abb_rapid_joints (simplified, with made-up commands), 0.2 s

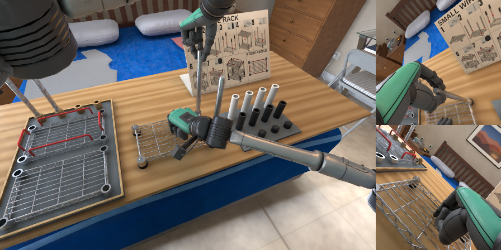R joints 65 28 -82 99 -159 35 -134, 524 99 233, 28 28 -92, 64 66 40, 0, tips 21 44 80, 17 52 125, 6 44 74, -10 40 66, -22 38 60. L joints 114 4 -99 58 71 -92 89, 642 22 447, -1 1 -100, -79 -61 1, 7, tips 16 -34 124, 23 -54 125, 6 -58 126, -10 -43 57, -22 -42 52. Torso joints 231. Base. Head 6 39. Camera 143 7 682, 68 8 -73, 10 -100 -1
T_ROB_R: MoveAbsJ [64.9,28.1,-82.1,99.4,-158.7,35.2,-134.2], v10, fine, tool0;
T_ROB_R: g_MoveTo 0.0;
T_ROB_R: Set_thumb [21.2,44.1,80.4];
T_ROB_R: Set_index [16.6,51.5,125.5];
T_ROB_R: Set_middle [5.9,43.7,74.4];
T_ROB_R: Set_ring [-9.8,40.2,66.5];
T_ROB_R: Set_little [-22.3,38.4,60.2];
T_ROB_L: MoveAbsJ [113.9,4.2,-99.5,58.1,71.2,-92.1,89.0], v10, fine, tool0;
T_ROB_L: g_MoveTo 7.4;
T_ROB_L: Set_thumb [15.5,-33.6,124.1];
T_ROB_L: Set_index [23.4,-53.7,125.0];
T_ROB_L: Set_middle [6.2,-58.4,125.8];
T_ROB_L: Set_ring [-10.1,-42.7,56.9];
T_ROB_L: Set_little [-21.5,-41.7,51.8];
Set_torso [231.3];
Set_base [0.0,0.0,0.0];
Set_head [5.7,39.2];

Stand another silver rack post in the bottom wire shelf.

T_ROB_R: MoveAbsJ [64.7,27.5,-83.0,97.8,-158.3,35.2,-134.6], v60, fine, tool0;
T_ROB_R: Set_thumb [21.5,44.0,80.6];
T_ROB_R: Set_index [17.6,49.5,124.5];
T_ROB_R: Set_middle [5.9,43.5,74.9];
T_ROB_R: Set_ring [-9.8,40.2,66.4];
T_ROB_R: Set_little [-22.3,38.4,60.1];
T_ROB_L: MoveAbsJ [114.0,10.2,-98.5,65.7,70.8,-85.0,80.3], v200, fine, tool0;
T_ROB_L: g_MoveTo 0.0;
T_ROB_L: Set_thumb [16.2,-43.6,120.8];
T_ROB_L: Set_index [22.8,-51.2,124.1];
T_ROB_L: Set_middle [5.9,-53.3,123.7];
T_ROB_L: Set_ring [-10.2,-43.0,56.3];
T_ROB_L: Set_little [-20.9,-41.6,51.9];
Set_torso [230.5];
Set_base [-0.1,-0.2,0.0];
